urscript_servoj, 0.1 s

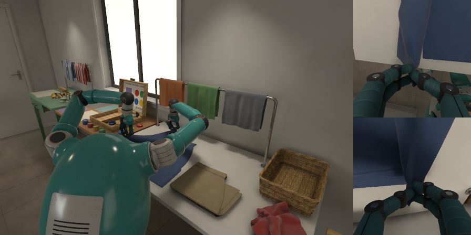R joints 111 59 -68 76 -97 80 161, 688 -199 96, 32 6 -95, 45 87 21, 0, tips 0 -4 141, 12 7 144, -12 7 144. L joints 138 46 -70 118 -66 101 -20, 352 27 194, 9 14 -99, -55 -82 -17, 0, tips 0 5 142, 12 -6 144, -12 -7 144. Torso joints 360. Base. Camera -603 -378 695, 93 11 -36, 12 -99 0
servoj([1.9449, 1.0322, -1.1822, 1.3261, -1.6977, 1.4019, 2.8150]) # right
rq_move(255) # right
set_thumb([0.000, -0.004, 0.141]) # right
set_index([0.012, 0.007, 0.144]) # right
set_middle([-0.012, 0.007, 0.144]) # right
servoj([2.4128, 0.7947, -1.2134, 2.0538, -1.1479, 1.7621, -0.3411]) # left
rq_move(255) # left
set_thumb([0.000, 0.005, 0.142]) # left
set_index([0.012, -0.006, 0.144]) # left
set_middle([-0.012, -0.007, 0.144]) # left
set_torso([0.360])
set_base([0.000, 0.000, 0.0000])

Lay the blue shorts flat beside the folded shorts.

set_thumb([0.000, 0.016, 0.128]) # right
set_index([0.012, -0.011, 0.135]) # right
set_middle([-0.012, -0.012, 0.134]) # right
set_thumb([0.000, -0.018, 0.127]) # left
set_index([0.012, 0.013, 0.134]) # left
set_middle([-0.012, 0.012, 0.134]) # left
set_base([-0.018, -0.031, 0.0167])
